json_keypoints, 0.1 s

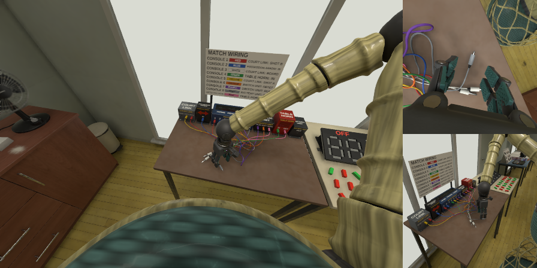R 517 -76 69, -1 -1 -100, -53 85 0, 61. Base. Camera 128 4 697, 67 4 -74, 6 -100 0
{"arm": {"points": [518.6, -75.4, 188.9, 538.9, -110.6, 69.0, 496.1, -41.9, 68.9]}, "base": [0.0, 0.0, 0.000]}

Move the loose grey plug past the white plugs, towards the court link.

{"arm": {"points": [518.7, -74.7, 159.7, 528.6, -93.4, 39.7, 506.6, -57.6, 39.7]}, "base": [-0.1, 0.0, 0.000]}
